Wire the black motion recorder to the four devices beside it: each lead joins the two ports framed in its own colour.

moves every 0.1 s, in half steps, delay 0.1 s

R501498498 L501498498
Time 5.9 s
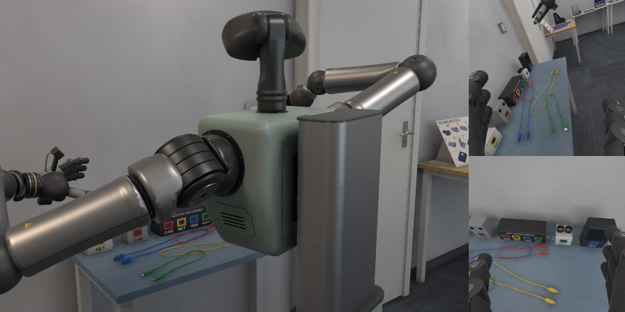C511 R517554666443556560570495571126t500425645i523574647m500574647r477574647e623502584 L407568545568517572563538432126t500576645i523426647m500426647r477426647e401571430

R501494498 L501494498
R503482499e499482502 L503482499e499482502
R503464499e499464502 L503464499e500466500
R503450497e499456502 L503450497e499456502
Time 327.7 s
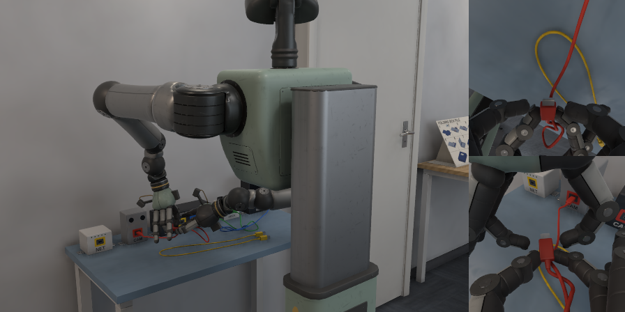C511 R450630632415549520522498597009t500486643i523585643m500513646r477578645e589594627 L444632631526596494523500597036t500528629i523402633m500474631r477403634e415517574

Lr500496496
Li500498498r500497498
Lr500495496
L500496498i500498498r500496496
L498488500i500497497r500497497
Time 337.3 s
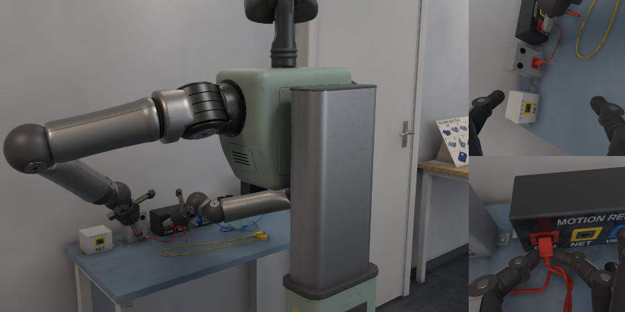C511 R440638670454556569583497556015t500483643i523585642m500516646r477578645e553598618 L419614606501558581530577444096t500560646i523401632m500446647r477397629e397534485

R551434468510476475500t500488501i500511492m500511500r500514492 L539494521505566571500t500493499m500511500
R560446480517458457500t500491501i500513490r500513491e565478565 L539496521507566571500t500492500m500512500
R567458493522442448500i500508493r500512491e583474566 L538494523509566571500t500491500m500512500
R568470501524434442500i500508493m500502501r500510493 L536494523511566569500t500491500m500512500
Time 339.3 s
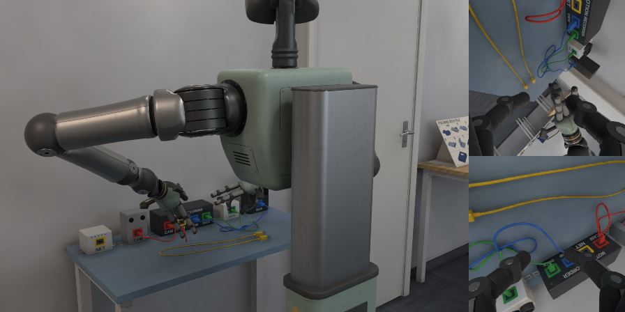C511 R501625669448585510428463441038t500472645i523602629m500528647r477603629e609575642 L457610630545555570499422562041t500531645i523400632m500472646r477398630e392531523

R559524512529408492500 L539494519546562560500e506488553
R557526512528408496500 L537494521550560558500e506482553
R555528514528408502500 L537496519550560556500e510486555
R553530514526412506500 L535496519552560554500
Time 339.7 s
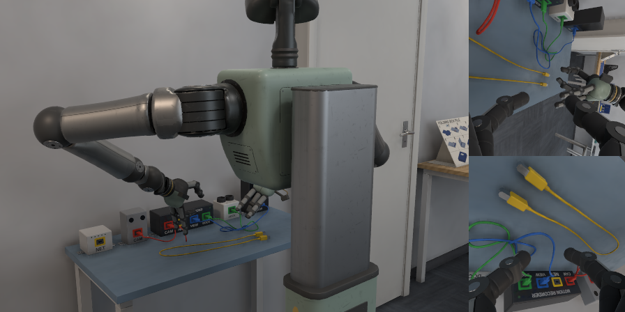C511 R513630671451587494483483403038t500472645i523602629m500528647r477603629e615567644 L465609634553553566555419520041t500530645i523400632m500472647r477399630e394528534

R551534512524418506500 L535494519552558552500
R537540509518440505500 L527496514539544539500
R520544505512464505500 L517496509528528526500
R508540499506484502500 L508498503515514513500
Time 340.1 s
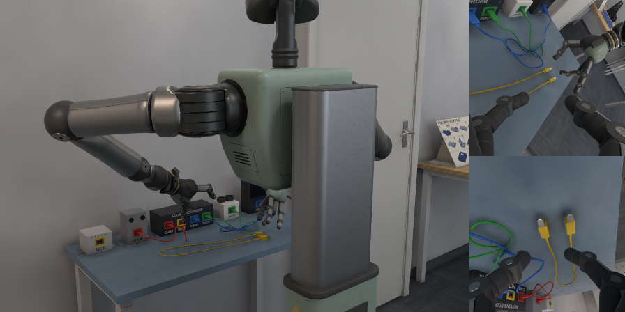C511 R523639674454587482534498406038t500472645i523602629m500528647r477603629e615565646 L472608639560551562577443472041t500530645i523400632m500472647r477399630e396527541

R500526496
R500512496
R500502498 L498498496500500500500
hold
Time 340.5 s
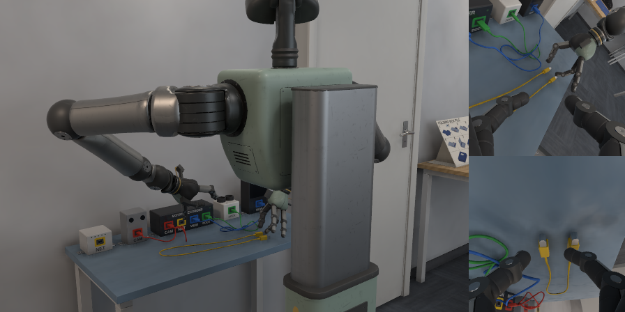C511 R523644674454587481538500408038t500472645i523602629m500528647r477603629e614566645 L472608639561550562578447466041t500530645i523400632m500472647r477399630e396526542

L500498498
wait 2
R498498498
R496498496 L498498496
hold
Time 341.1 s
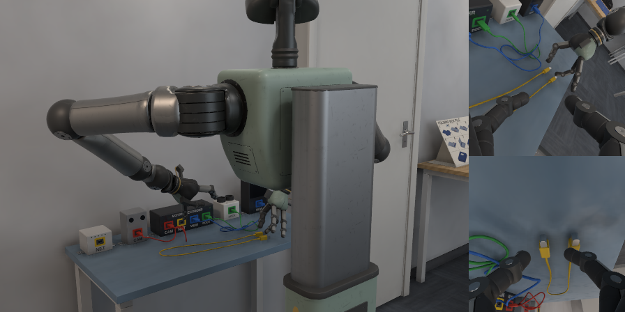C511 R523644674454587481538500407038t500472645i523602629m500528647r477603629e614566646 L472608639561550562578447466041t500530645i523400632m500472647r477399630e396526542

hold
R500498498
hold
R498502498t500503500m500496499
R494508500t500504500m500494499
R492514499m500494500
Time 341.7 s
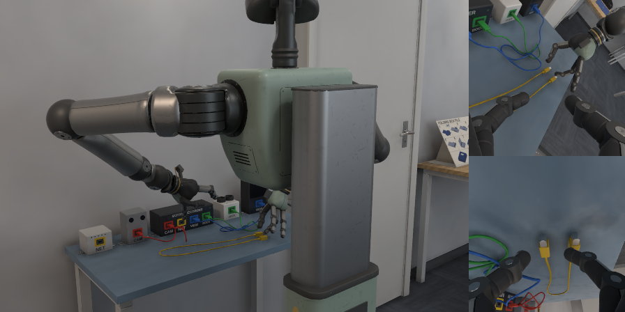C511 R522645674454587481538500407036t500473645i523602629m500526647r477603629e613567646 L472608639561550562578447466041t500530645i523400632m500472647r477399630e396526542

R492516497t500504500m500496500
R494516498t500504500m500496500
R496510498t500504500m500495500
R498506496t500504500m500496500
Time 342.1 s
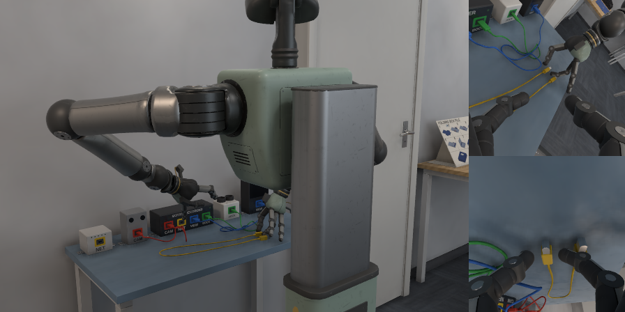C511 R521648674454587481538500407024t500477645i523602629m500519646r477603629e611568645 L472608639561550562578447466041t500530645i523400632m500472647r477399630e396526542

Rt500504500m500496500
Rm500496500
Rt500504500m500496500
Rt500504500m500496500
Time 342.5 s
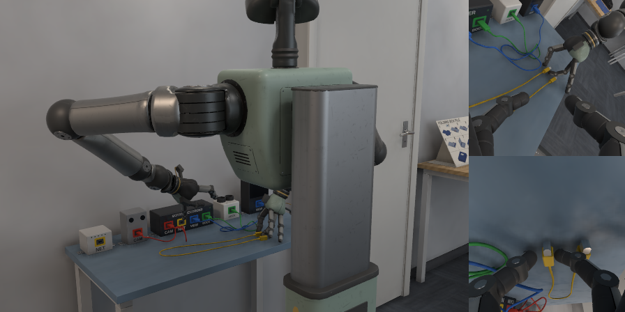C511 R520648675453587482538501407017t500480644i523602629m500515646r477603629e612568645 L472608639561550562578447466041t500530645i523400632m500472647r477399630e396526542

Rm500496500
R502498494t500504500m500496500
R502488494t500504500m500496500
R500472496t500499500m500499500
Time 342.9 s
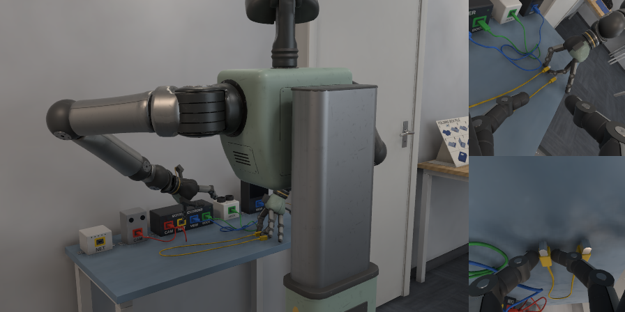C511 R521648674454587481538500407011t500483645i523602629m500512647r477603629e612568645 L472608639561550562578447466041t500530645i523400632m500472647r477399630e396526542

R498452498502498502500t500504498i500498502m500491496r500498502
R492444493506494506500t500510496i500494505m500482491r500495504
R485446487513486513500t500515494m500477488r500494505
R476456478521480520500t500515494i500494505m500479489r500494505
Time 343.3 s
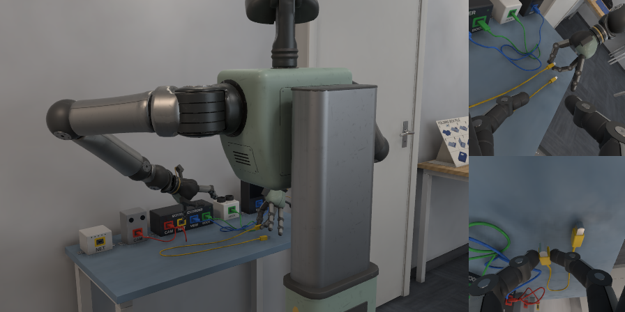C511 R519638673451586482541504409008t500483644i523599632m500509646r477600631e616564646 L472608639561550562578447466041t500530645i523400632m500472647r477399630e396526542

R470466474524476524500i500494505r500494505
R466470473526474528500t500515494i500493505r500493505 L502500498
R466470473526474528500i500493505m500479489r500493505 L506500502
R466472473526474528500r500493504e520506479 L512502507
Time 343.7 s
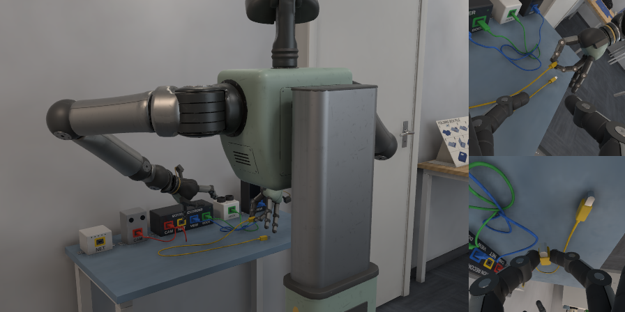C511 R512631669439578488553529421007t500484644i523592638m500509646r477592637e622563642 L472608639561550562578447466041t500530645i523400632m500472647r477399630e396527542

R466474475526474528500i500495503r500493504 L515502509
R466474473528474528500r500493504 L519504511
R466472475528474528500r500493504 L521504514
R466472475526474528500i500497502r500493503 L521504514
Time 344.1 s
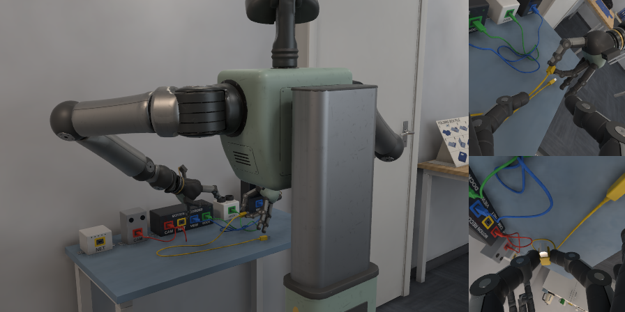C511 R505625663427567489559555441007t500484644i523586641m500509646r477584642e625564639 L476609642561550561578447466041t500530645i523400632m500472647r477399630e398528546

R466474473526474528500 L521504514
R466472473528474528500 L521506512502498498500
R466474475526474528500 L519510509
R472478478522478524500i500501499r500499501 L516512507500500500500
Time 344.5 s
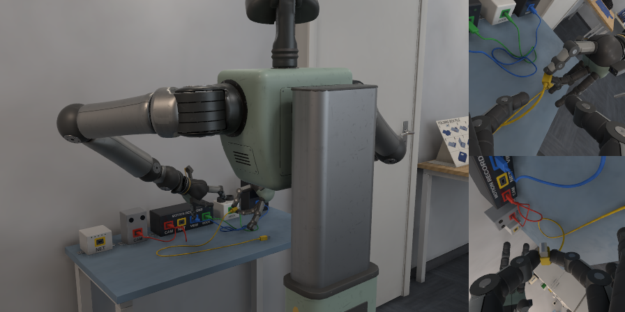C511 R497619659417553486555576465007t500484644i523584643m500509646r477578645e624566637 L480611645561550562578447466041t500530645i523400632m500472647r477399630e400531550

R479482482517484517500 L512510507
R489490489509492509500 L506504502
R494494496i500498501 L502502498
hold
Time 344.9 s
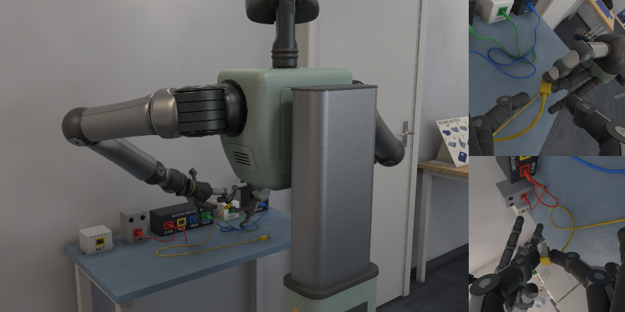C511 R493616656413546483549585479007t500484644i523585642m500509646r477578645e623567637 L482613646561550562578447466041t500530645i523400632m500472647r477399630e401532552

hold
hold
Ri500498501 L500498498
hold
R502500496
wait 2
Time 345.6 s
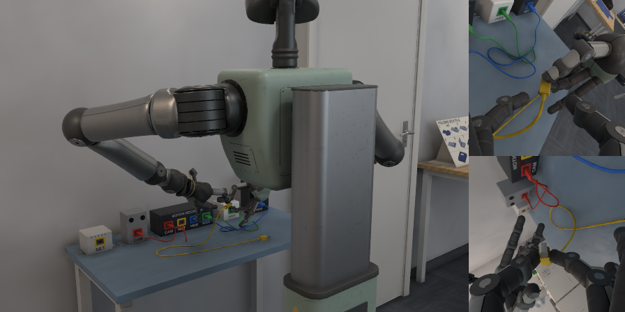C511 R493617656413546483549585479007t500484644i523581644m500509646r477577645e624567637 L482613646561550562578447466041t500530645i523400632m500472647r477399630e401532552

hold
L504506504506504498500t500497500i500497497m500503500
L509516511510510497500t500496500m500505500
L515520513508510499500t500496500e516520523
L515518513506506498500t500496500m500505500e516516523
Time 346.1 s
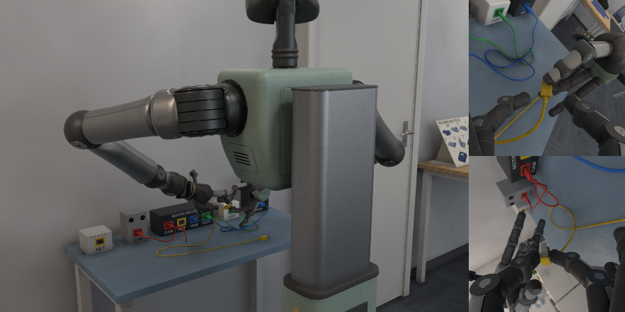C511 R493617656413546483549585479007t500484644i523581644m500509646r477577645e624567637 L484615648564546561576448461035t500528645i523401632m500475647r477399630e403536555

R500498498 L513514509t500496500m500505500
L510508503t500496500m500505500
L506500500t500496500m500505500
Lt500496500m500505500
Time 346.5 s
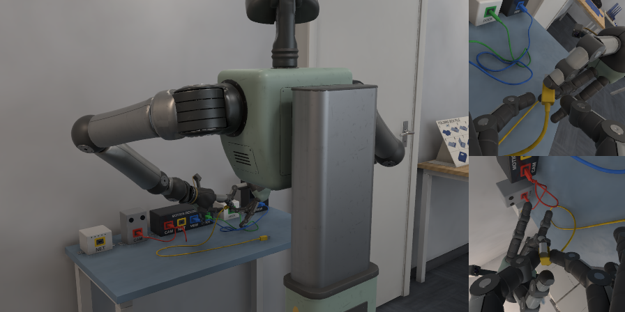C511 R493617656413546483549585479007t500484644i523581644m500509646r477577645e624567637 L487618650565545561575448458026t500524645i523401632m500480647r477399630e405538558

Lt500496500m500505500
Lt500496500m500505500
Lt500496500m500505500
Lt500496500m500505500
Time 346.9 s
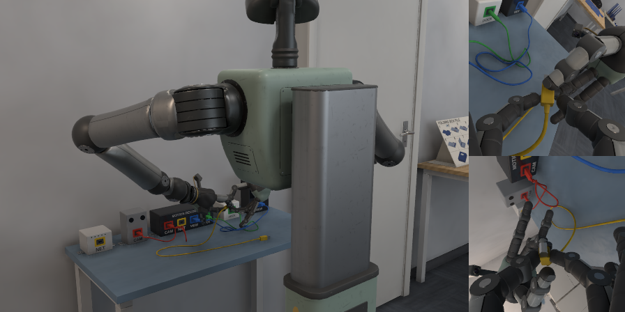C511 R493617656413546483549585479007t500484644i523581644m500509646r477577645e624567637 L487618651565545561575448458016t500519645i523401632m500486647r477399630e405538558

Lt500496500m500501500
Lt500496501
Lt500493497i500497497m500513494r500499499
Lt500479490i500500499m500536479r500502501
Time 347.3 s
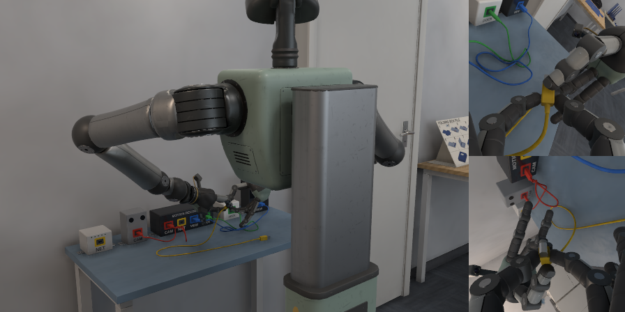C511 R493617656413546483549585479007t500484644i523581644m500509646r477577645e624567637 L487618650565545561575448458012t500516645i523401632m500486647r477399630e405538557

Lt500467479i500503502m500550460r500505504
Lt500465475i500505504m500551454r500507505
Lt500464476i500504503m500551455r500505504
Li500503502r500503502
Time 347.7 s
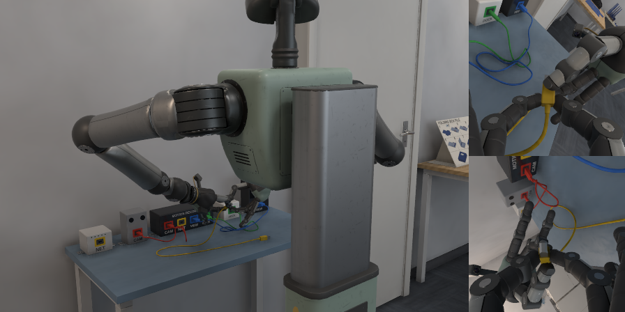C511 R493616656413546483549585479007t500484644i523581644m500509646r477577645e624567637 L487618651565545561575448458007t500514644i523408638m500489646r477408638e405538558

Rt500515493i500499500m500480490 Lt500466477i500502501r500501501
Lr500501501
Li500499499r500502501
Rt500511495i500499500m500484493
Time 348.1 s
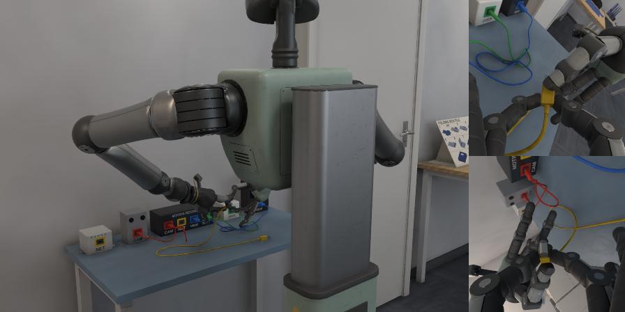C511 R493616656413546483549585479007t500484644i523580644m500509646r477577645e624567637 L487618651565545561575448458007t500514643i523414642m500489646r477410639e405538558

Rt500504499m500494498
Rt500499500i500501500m500500499
Ri500501500m500501500
Rt500499500
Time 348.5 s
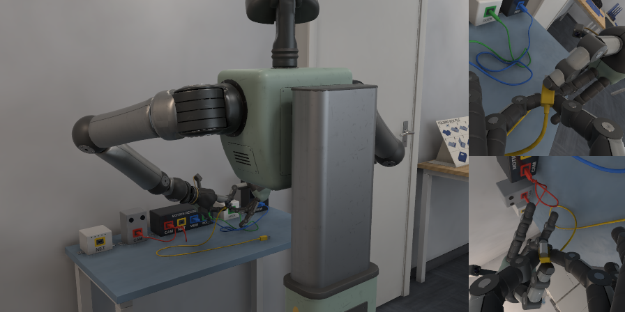C511 R493616656413546483549585479010t500483645i523580644m500510646r477577645e624567637 L487618651565545561575448458007t500514643i523416643m500489646r477416643e405538558

Rm500501500
Rt500497500m500503500
Rt500493500i500507496m500510500r500508496
Rt500488500i500514492m500513500r500514492
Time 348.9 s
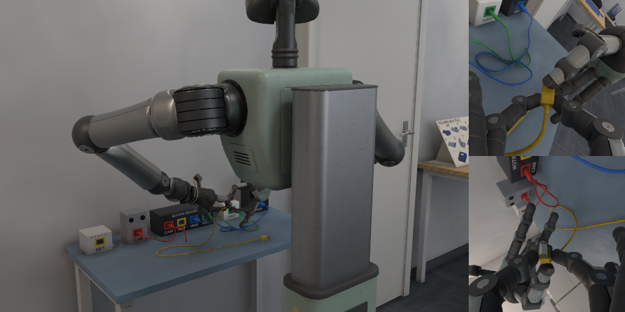C511 R493617656413546483549585479016t500480645i523581644m500514646r477579645e624567637 L487618650565545561575448458007t500514643i523416643m500489646r477417643e405538558

Rt500490500i500514492m500512500r500517490
Rt500495500i500512492r500513491
Rt500499500i500509493r500511492
Rt500501500i500507494r500509493
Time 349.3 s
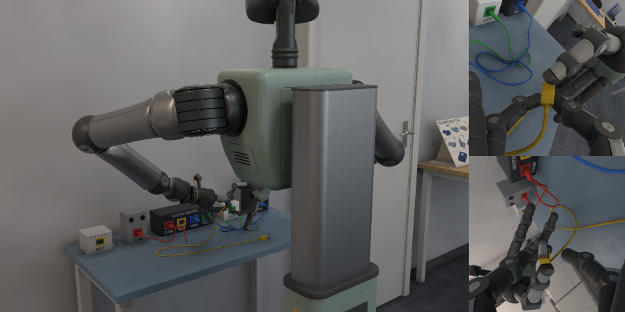C511 R493617656413546483549585479036t500471645i523597634m500525646r477596634e624567637 L487618650565545561575448458007t500514643i523416643m500489646r477417643e405538557

Ri500504496
Ri500504497
R508494499i500504497
R520488502
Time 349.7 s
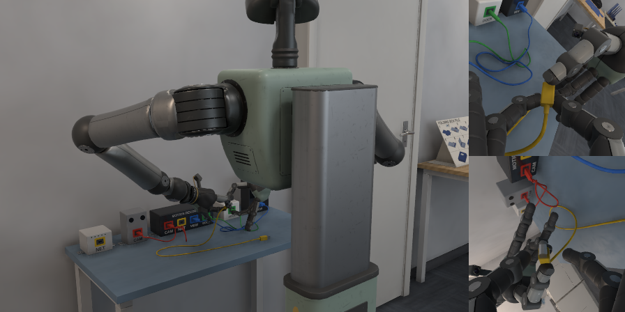C511 R494616656413546483549585479036t500472645i523601630m500526646r477602630e624567637 L487618650565545561575448458007t500514643i523416643m500489646r477417643e405538557

R538478505i500501499
R552472508i500501499 L498498496
R549478510494504496500 L494496494500498502500
R539490509487512487500 L487496489500496502500
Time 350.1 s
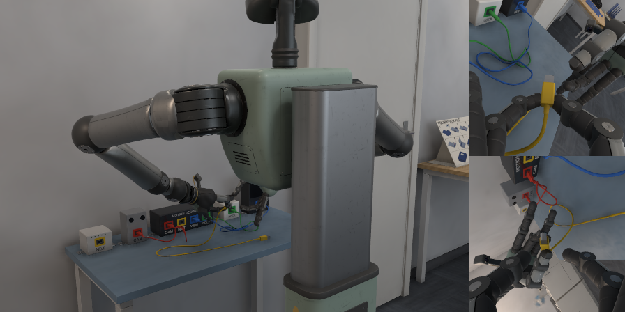C511 R503612658413547483550584477036t500472645i523601630m500526646r477602630e632557637 L486618650565545561575448459007t500514643i523416643m500489646r477417643e404538557

R533500509481518481500 L475494480500492504500
R531508512476524474500 L464492471499486508500
R531508512474526472500 L451490464499480510500
R531508512474526472500 L439490457499476512500
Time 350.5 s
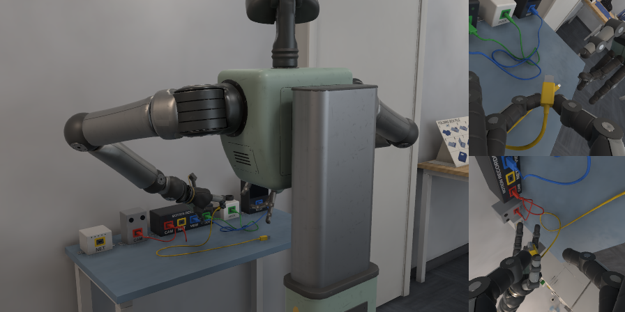C511 R511613661420559488557568455036t500472645i523601630m500526646r477602630e634550638 L478617645556549567581452467007t500514643i523416643m500489646r477417643e400535550

R533510513472526472500 L429490453497474514500
R533510515472526472500 L421490452497472516500
R531510514472526470500 L419496458497470516500e480478444
R531510514472526470500 L417502462497470514500
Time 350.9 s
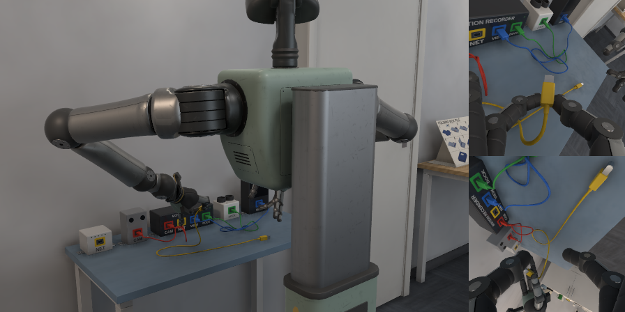C511 R518616665432573489558543431036t500472645i523601630m500526646r477602630e633548641 L461616635535556575591462487007t500514643i523416643m500489646r477417643e394530536

R531510514474526472500 L414506465497470514500
R533510515474526472500 L412512467497470516500
R531510514472524472500 L416516472499470516500
R529508514474524472500 L414522473497468516500
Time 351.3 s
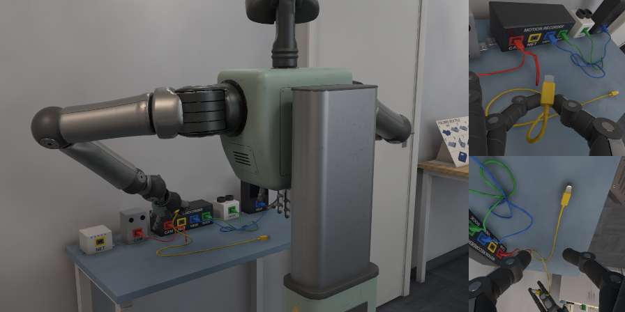C511 R525619668446583484549516414036t500472645i523601630m500526646r477602630e628550644 L442618629511560579596472508007t500514643i523416643m500489646r477417643e392530525

R521506510480518478500 L416526474497468516500e499510482
R516504505487512485500e481498517 L420528476497468516500e501510492
R510502503e491492513 L420532476497468518500e504518496
R504500500498502498500e496494506 L419534478497468518500e504524504
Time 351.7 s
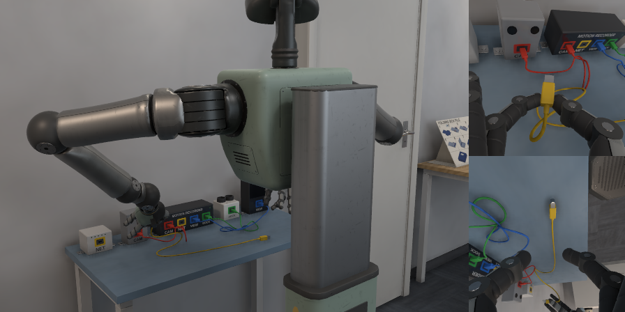C511 R529620670454586480541501409036t500472645i523601630m500526646r477602630e625550647 L423625624484562577594484532007t500514643i523416643m500489646r477417643e392532521

R500500496e496502502 L419538480497468516500e505526510
L419540482499470514500e507528517
L415544486499474514500
L416542492497478512500
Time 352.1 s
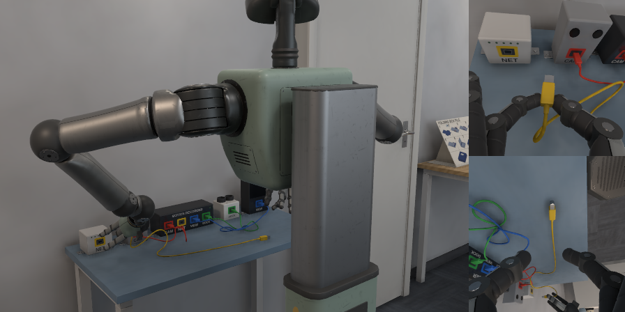C511 R529621670454586479541500409036t500472645i523601630m500526646r477602630e625550648 L405634620462560570586495551007t500514643i523416643m500489646r477417643e393538523

L421540504497482510500
L435532517500488506500
L454524525
L468516530
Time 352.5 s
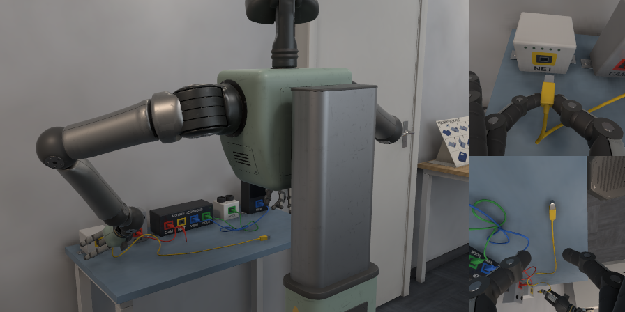C511 R529620670454586480541500409036t500472645i523601630m500526646r477602630e625550648 L390641623453559566581499559007t500514643i523416643m500489646r477417643e395542528

L482510523
L489504515
hold
L500498500
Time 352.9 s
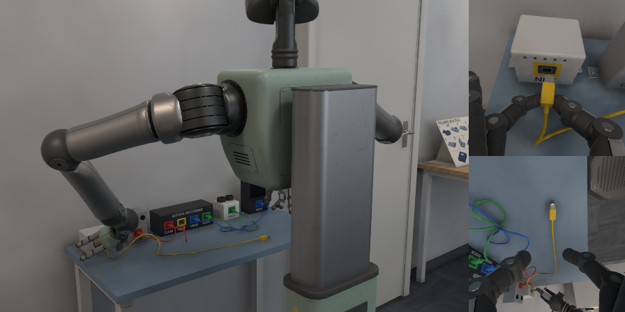C511 R529620670454586480541500409036t500472645i523601630m500526646r477602630e625550648 L387643627453559566581499559007t500514643i523416643m500489646r477417643e396543530

hold
hold
L498498500500496502500
L498498502498492502500
L498498502498492502500
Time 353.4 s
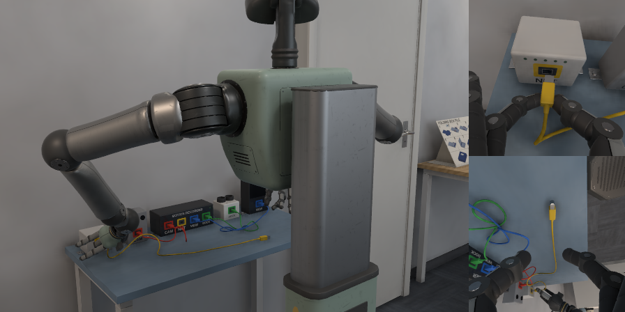C511 R529620670454586480541500409036t500472645i523601630m500526646r477602630e625550648 L387643627450559564579501561007t500514643i523416643m500489646r477417643e396543531

L496498500498494502500
L496500502
L496500506
L496498506
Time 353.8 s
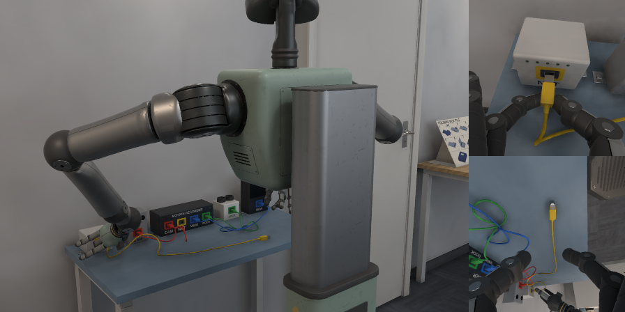C511 R529620670454586480541500409036t500472645i523601630m500526646r477602630e625550648 L386643628448559562577502563007t500514643i523416643m500489646r477417643e397544532

L496498506
hold
hold
L496498502
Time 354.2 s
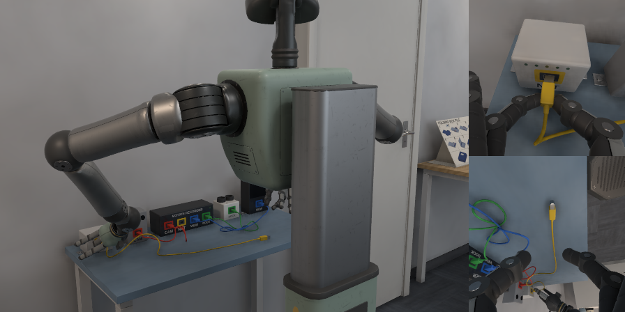C511 R529620670454586480541500409036t500472645i523601630m500526646r477602630e625550648 L385643629448559562577502563007t500514643i523416643m500489646r477417643e397544533

L496498506
L493498508
L493498508
L491496509
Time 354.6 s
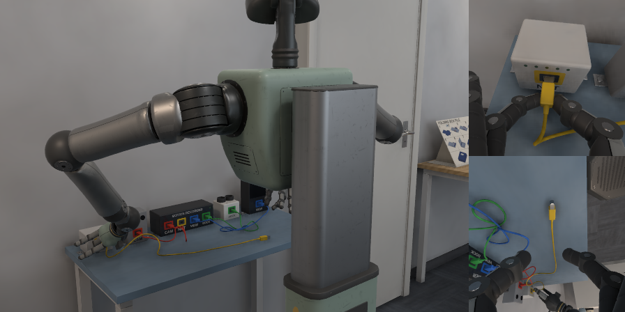C511 R529620670454586480541500409036t500472645i523601630m500526646r477602630e625550648 L385643629448559562577502563007t500513643i523416643m500488646r477417643e397544533

L489496511
L491496509
L489496511
L489496513
